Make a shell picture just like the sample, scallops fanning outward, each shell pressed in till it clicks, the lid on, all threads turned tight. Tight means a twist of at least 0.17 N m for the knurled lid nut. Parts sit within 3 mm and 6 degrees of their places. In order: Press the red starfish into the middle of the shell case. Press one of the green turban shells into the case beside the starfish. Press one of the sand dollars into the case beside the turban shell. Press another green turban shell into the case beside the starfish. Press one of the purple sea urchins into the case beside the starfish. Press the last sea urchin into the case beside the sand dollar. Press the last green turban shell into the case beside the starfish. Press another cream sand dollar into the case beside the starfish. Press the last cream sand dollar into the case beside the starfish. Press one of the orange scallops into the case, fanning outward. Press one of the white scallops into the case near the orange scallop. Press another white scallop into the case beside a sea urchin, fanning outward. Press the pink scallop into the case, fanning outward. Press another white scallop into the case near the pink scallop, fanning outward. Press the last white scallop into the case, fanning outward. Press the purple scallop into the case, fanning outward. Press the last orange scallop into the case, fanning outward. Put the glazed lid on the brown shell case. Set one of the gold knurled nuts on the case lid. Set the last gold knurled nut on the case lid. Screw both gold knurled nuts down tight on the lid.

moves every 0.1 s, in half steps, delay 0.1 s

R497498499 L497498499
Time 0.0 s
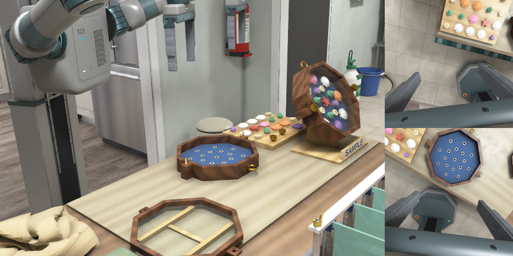C520 R486568562500600500464500407128e435508494 L535571656500600500464500407128e505517734

B502504495
B507513483
B515525466
B523536451
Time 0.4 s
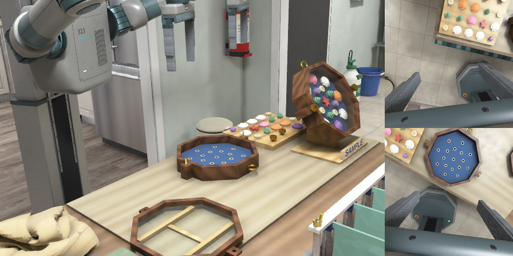C520 R486568560500600500460500409128e433508495 L539571651500600500460500409128e514517732

B529544439
B532549432
B533551429
B531549432
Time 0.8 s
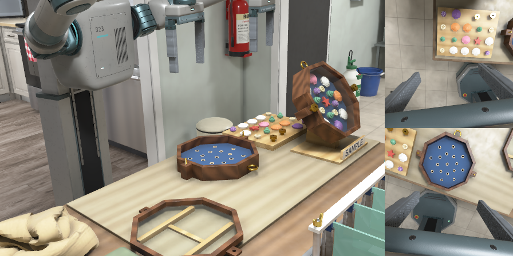C520 R491568554500600500443500418128e426508500 L561572634500600500443500418128e550517717

B528543439
B522535450
B515525465
B507512482
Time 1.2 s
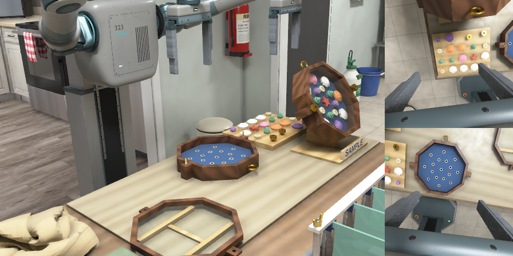C520 R493568549499600500432500427128e420508504 L573572618500600500432500427128e571517703

hold
hold
hold
hold
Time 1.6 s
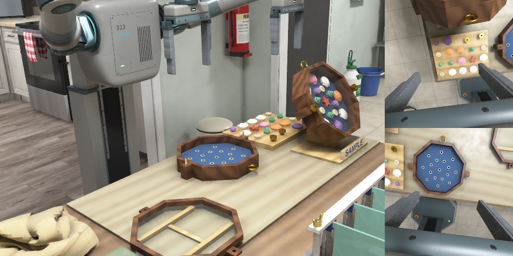C520 R491568548500600500431500428128e419508505 L573571615500600500431500428128e576517699

hold
hold
hold
hold
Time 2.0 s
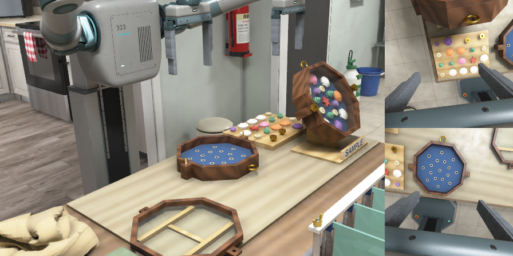C520 R492568548500600500431500428128e419508506 L574572616500600500431500428128e576517700

hold
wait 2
E504499
E519496
E539493
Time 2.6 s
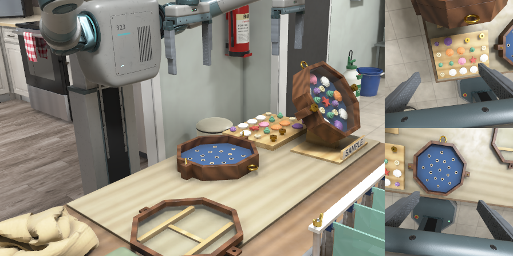C520 R492568548500600500431500428128e419508506 L574571615500600500431500428128e576517700

E550491
E541493
hold
hold
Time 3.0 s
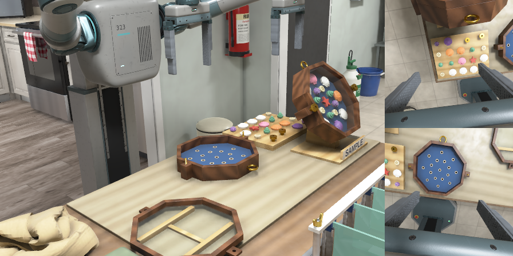C520 R492568548500600500431500428128e419508506 L574571615500600500431500428128e576517700

hold
hold
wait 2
R489500494 L500492494500486500500
R479502487 L504484487500466500500
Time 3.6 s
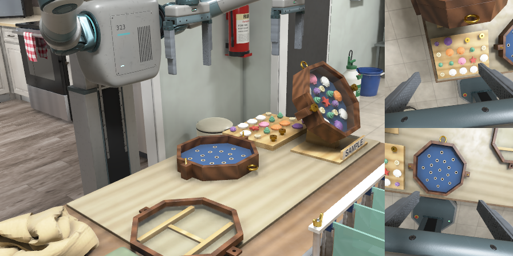C520 R492568548500600500431500428128e419508505 L574571615500600500431500428128e576517699

R458508471 L510468473500432500500
R437512458 L518454461500402500500e492464455
R415518440 L528440443500380500500e487450438
R398520429 L537430426500370500500
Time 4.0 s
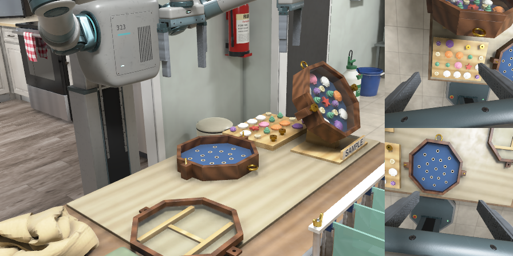C520 R485570543500600500431500428128e409511502 L576566611499600500466500406128e575512693

R388524422e369540474 L544434410501366499500
R384524417e365544481 L550444399500364497500
R384524417e364544489 L556466394500362497500
R384524417e366548496 L559486391500362497500
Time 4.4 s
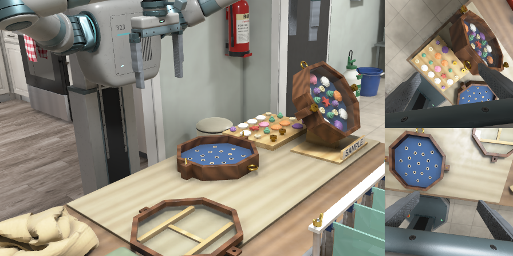C520 R467574530500600500431501428128e385518498 L584556595499600500543501410128e571503676

R386524419e368548505 L560512392499362499500
R388524422e375548512 L557536395499364499500
R399520430e391542516 L553556402500364497500
R416516442 L548568412500364497500
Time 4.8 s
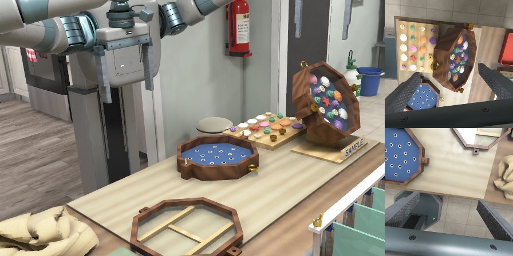C520 R448578516500600500431501428128e363526500 L594558577499600500595501470128e566504654

R439510459 L541570427500366497500
R459506472 L535564444499374496500
R479502487 L525548462499400496500
L516532479499430499500
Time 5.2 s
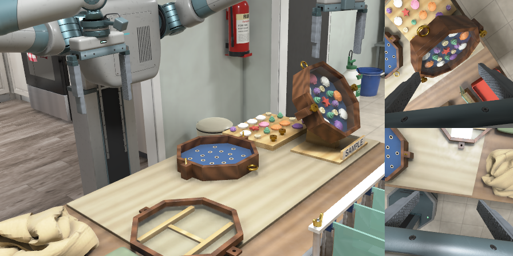C520 R437581508500600500431501428128e354530502 L601569564499600501589500545128e562511639

R497498503 L507516490499460499500
hold
hold
hold
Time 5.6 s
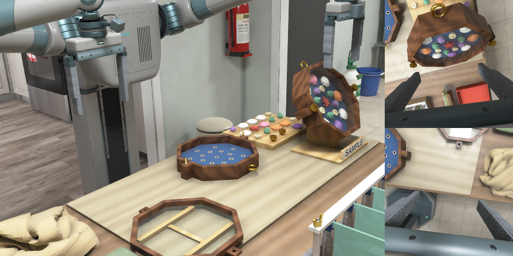C520 R437581508500600500431500428128e354530502 L602572562500600500576500565128e562512637

hold
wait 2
L498498507
R500496506
hold
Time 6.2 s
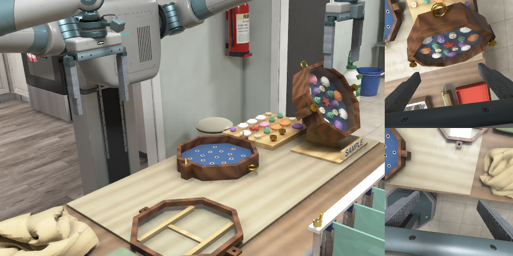C520 R437581508500600500431500428128e354530502 L602572562500600500576500565128e562512637

L500498506
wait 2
L499498504
hold
L493494510
L484486515500500500460
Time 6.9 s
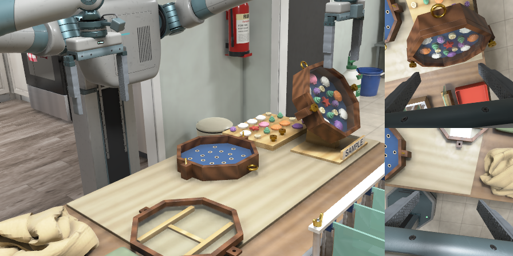C520 R437580508500600500431500428128e354530502 L602572562500600500576500565128e562512638

L470472526500498500460
L454460536500498500460
L433448551500496500460e510446571
L414442563500498500470e507438585
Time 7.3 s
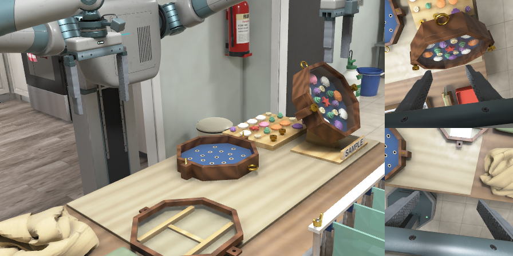C520 R437580508500600500431500428128e354530502 L597568566501600500575499566058e564505647

L400450577499496501500e508438595
L391468583
L391502583500496503500
L394534580
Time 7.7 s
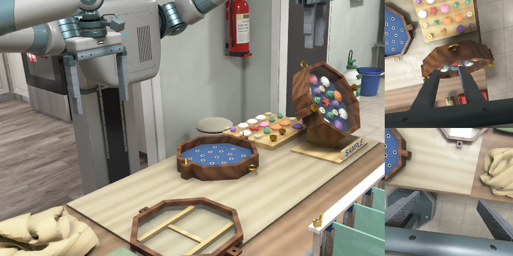C520 R437580508500600500431500428128e354530502 L583560576501600499574499567043e565497661

L405570572
L417594564503496503500
L430612554
L438622546500496503500e522538520
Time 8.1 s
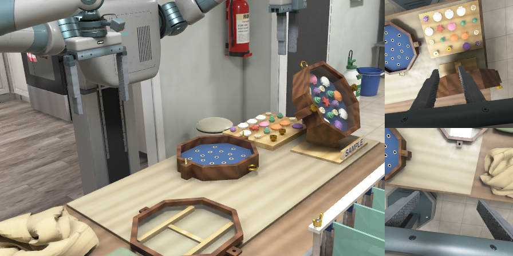C520 R437580508500600500431500428128e354530502 L565572589501600500573499568043e569498675

L444626543e521542513
L447628540499496501500e520544503
L448628541e520548498
L448628539501496501500
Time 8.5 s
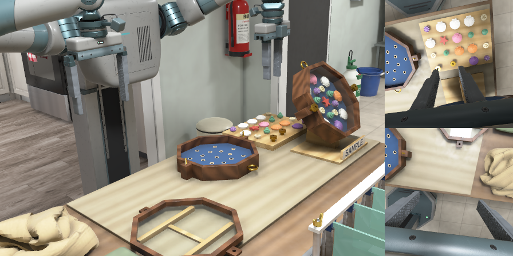C520 R437580508500600500431500428128e354530502 L555594596501600500571500570043e572505677

L451626539
L454624536500496500500
L463612530
L471596522499496501500
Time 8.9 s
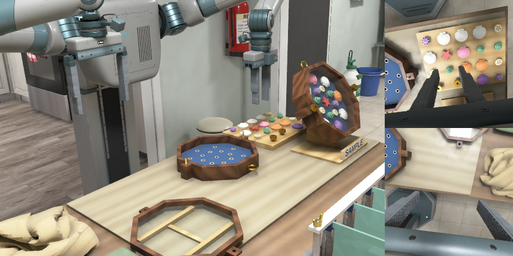C520 R437580508500600500431500428128e354530502 L548613602500600501570499571043e574512675

L483570514e514560489
L489548508e513552496
L496526504e510538502
hold
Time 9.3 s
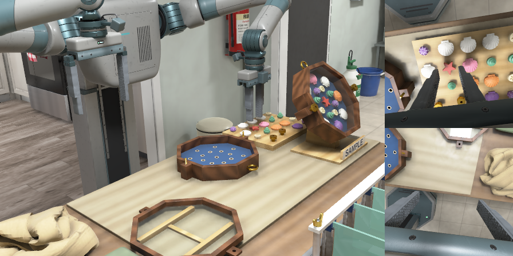C520 R437580508500600500431500428128e354530502 L544628604500600500569500572043e577523673

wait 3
L500498503
hold
L501498501
L500498500
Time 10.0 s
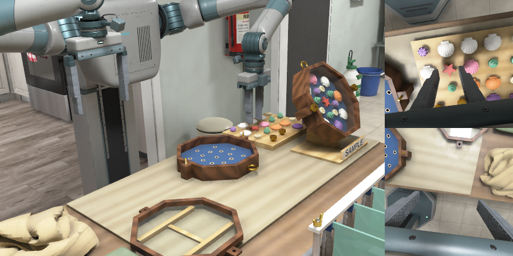C520 R437580508500600500431500428128e354530502 L544629604500600500569500572043e578524673

hold
hold
hold
L500520503
L500540503
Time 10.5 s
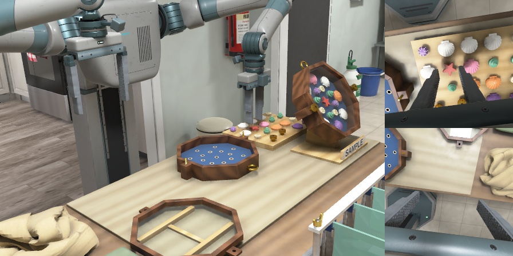C520 R437580508500600500431500428128e354530502 L544629604500600500569500572043e578524673

L499548504
L500538503
L500520503
hold
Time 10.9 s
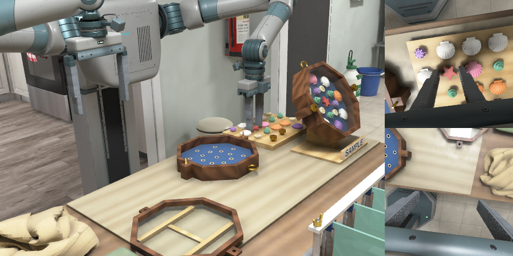C520 R437580508500600500431500428128e354530502 L545636604500600500569500572043e578529672

hold
L500498503499500499483
hold
hold
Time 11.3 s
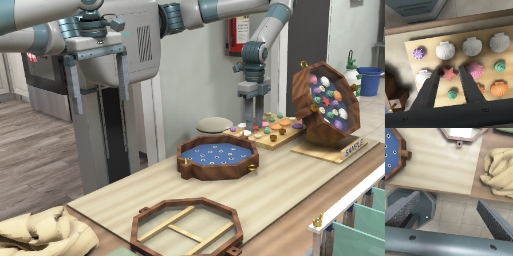C520 R437580508500600500431500428128e354530502 L545636604500600500569500572037e578529672

hold
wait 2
L499490501
L499476501
L496450499e494468503
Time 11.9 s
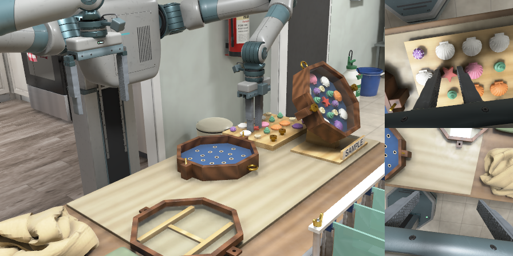C520 R437580508500600500431500428128e354530502 L545636604500600500569500572036e578528672

L490428490e490452498
L474418464
L456422434
L438444407
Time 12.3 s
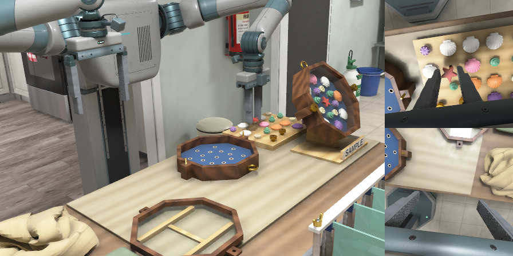C520 R437580508500600500431500428128e354530502 L542624601500600499569500572036e576520668

L428466391e460484372
L422488384e454492366
L420496383
L419498384499500501500
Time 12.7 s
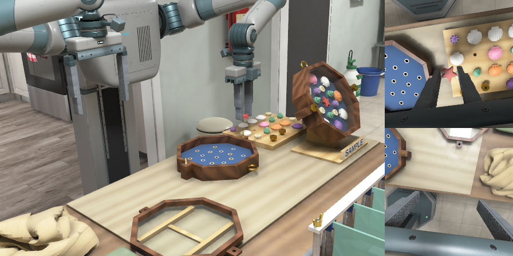C520 R437581508500600500431500428128e354530502 L530619582501600501569499572036e568518646

L419498384
L420506385
L424514390
L437532408e438534404
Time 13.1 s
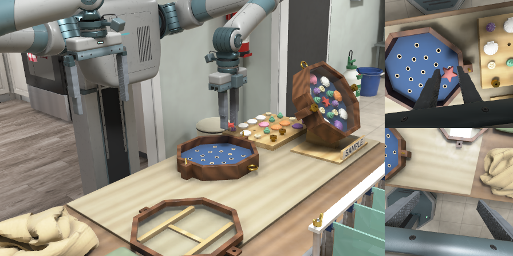C520 R437580508500600500431500428128e354530502 L517619562500600501569499573036e558521626

L453546431
L472548460
L488540481
R501496504 L499522496
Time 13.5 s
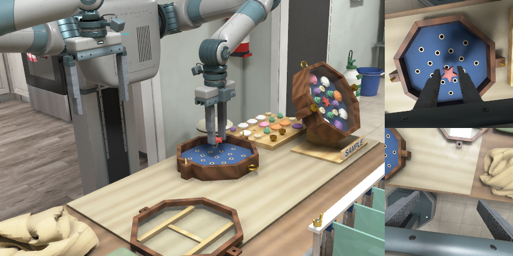C520 R437581508500600500431500428128e354530502 L509627550500600501569499572036e551526616

hold
L500500503
hold
hold
L500512503
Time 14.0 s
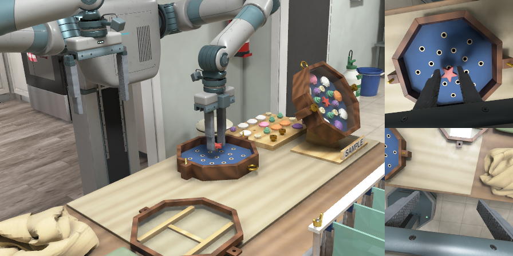C520 R437580508500600500431500428128e354530502 L509629550500600500569500572036e551527616

L500526503
L501536504
L500538503
L500542503
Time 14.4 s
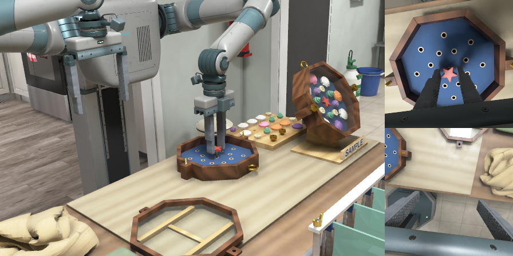C520 R437580508500600500431500428128e354530502 L509633550500600500569500572036e551531615

L500544503
L500534503
hold
hold
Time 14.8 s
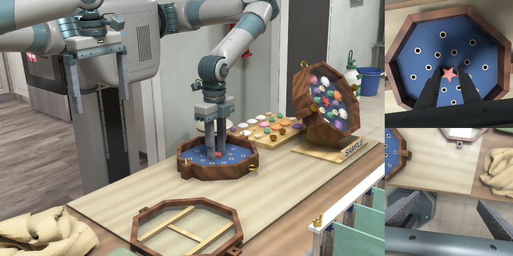C520 R436580509500600500431500428128e354530502 L509636550501600500569500573036e551533614

hold
hold
hold
L500514503
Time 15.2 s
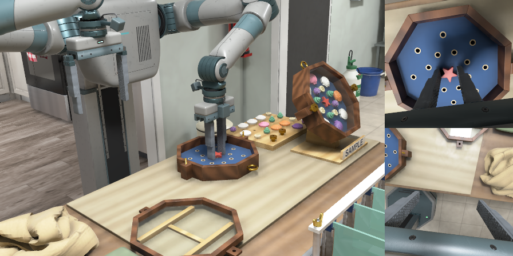C520 R437580508500600500431500428128e354530502 L509636550501600500569500573036e551533614

L500500503501500501510
L500498503501500501505
L497490503
L499480504
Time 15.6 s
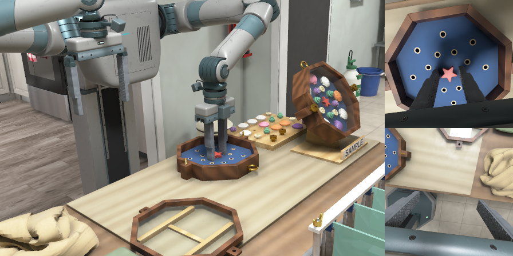C520 R437581508500600500431500428128e354530502 L509637550500600500569500572041e551533614

L500464506500502500500
L512442516500506500500
L529426530500512500489
L556432558500524500500
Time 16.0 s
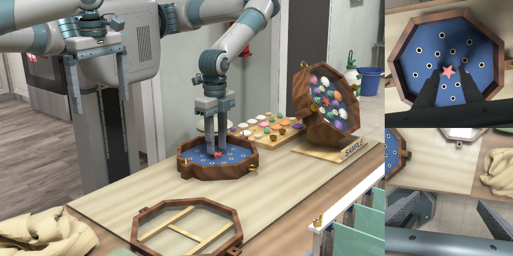C520 R437580508500600500431500428128e354530502 L510630551500600500570500571031e552530616

L578452581500534500500e559466587
L594474598500542500500e569480606
L600488604500546500500e570490616
L600496604500548500500e566502617
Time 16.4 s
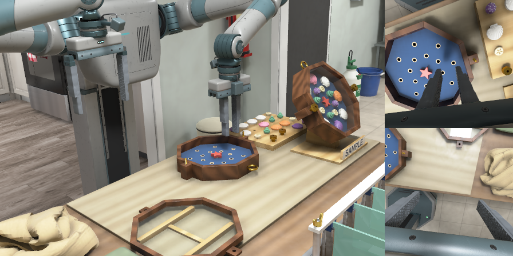C520 R437580508500600500431500428128e354530502 L525622566500600500585500553030e564523635

L600500604500548500500e559506618
L600500604500548500500e552510620
L600502604503546500500e546512622
L593512596503546500500e536516610
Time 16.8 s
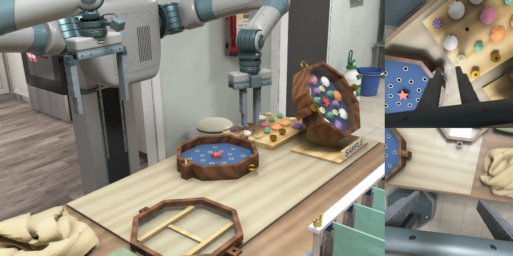C520 R437580508500600500431500428128e354530502 L540623581500600499595500530030e572523651

L582524585501544499500
L557532559500536500500
L532532536500526500500
L514522517
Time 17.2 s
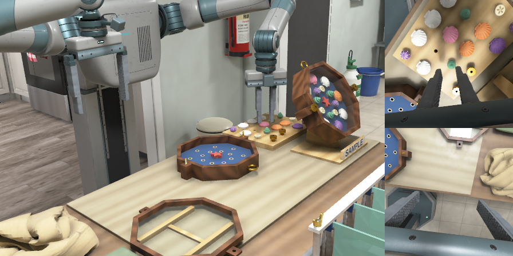C520 R437580508500600500431500428128e354530502 L553627595500600500600500505030e578527670

hold
L500502503
hold
hold
hold
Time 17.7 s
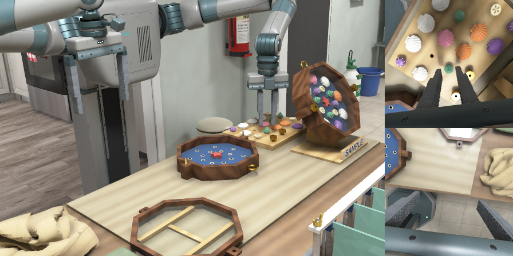C520 R437580508500600500431500428128e354530502 L554629595500600500600500503030e578528670

L499520501
L499538501
L500546503
L501536501
hold
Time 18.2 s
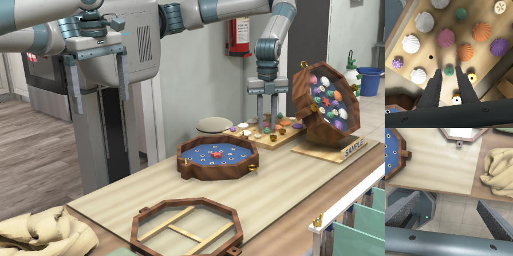C520 R437580508500600500431500428128e354530502 L554635595500600500600500502030e578532669

hold
hold
L499500501500500500481
hold
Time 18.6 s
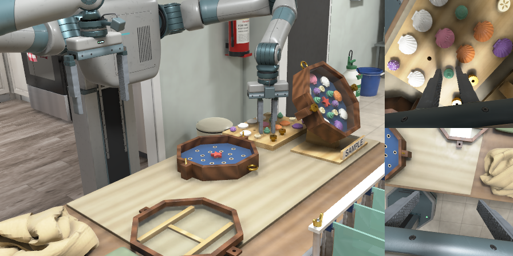C520 R437580508500600500431500428128e354530502 L554636595500600500600500503029e578533669

hold
L500500503
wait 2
L500486503
L499466501
L489434494e493462496
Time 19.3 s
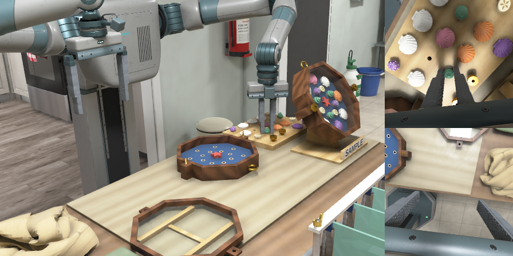C520 R437580508500600500431500428128e354530502 L554636595500600500600500503021e578532669

L472412483e488446484
L443412464e480442456
L416432445
L395460429
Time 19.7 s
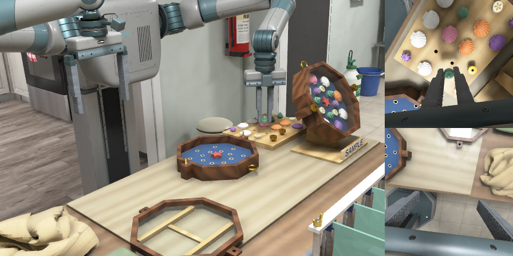C520 R437580508500600500431500428128e354530502 L548622591500600500600500503021e576523664

L385480422
L381494420
L381498420e446496377
L383502421
